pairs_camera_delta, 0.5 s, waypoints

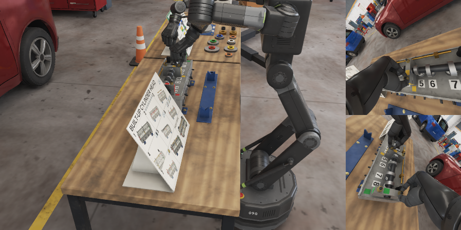R -4 -372 1794, 2 83 56, -46 50 -73, 0, tips 14 35 124, 16 58 125, 7 44 67, -10 40 59, -22 41 54. L 28 -261 1623, 1 84 55, 96 -17 24, 0, tips 15 -35 124, 17 -57 126, 6 -44 67, -10 -40 59, -21 -40 53. Base. Camera 860, -1 -84 -55

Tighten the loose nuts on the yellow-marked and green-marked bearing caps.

R: position x=+1 y=+0 z=+0 rotation rx=+0.1 ry=+31.0 rz=+20.2 thumb thumb_x=+4 thumb_y=+17 thumb_z=-6 index index_x=+3 index_y=-18 index_z=-7 middle middle_x=+0 middle_y=+1 middle_z=-4 ring ring_x=+0 ring_y=+2 ring_z=-3 little little_x=+0 little_y=+2 little_z=-3 | L: position x=-1 y=-1 z=+0 rotation rx=+0.9 ry=+29.7 rz=+19.4 grip=-1 thumb thumb_x=+4 thumb_y=-18 thumb_z=-6 index index_x=+2 index_y=+17 index_z=-7 middle middle_x=+0 middle_y=-1 middle_z=-3 ring ring_x=+0 ring_y=-2 ring_z=-3 little little_x=+0 little_y=-1 little_z=-1 | base forward=+0 left=+0 turn_left=+0.0
